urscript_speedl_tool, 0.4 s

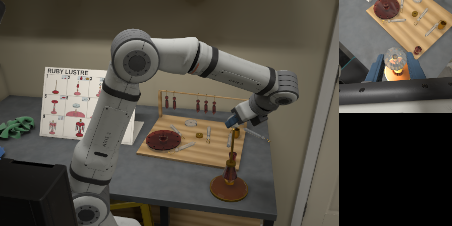R 189 516 868, -37 75 55, 83 -1 56, 40. Camera 1607, -1 49 87, 100 2 0

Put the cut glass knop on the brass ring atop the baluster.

speedl(in_tool([-0.009, 0.001, 0.011, 0.00, 0.00, 0.00]), a=5)
rq_move(185)
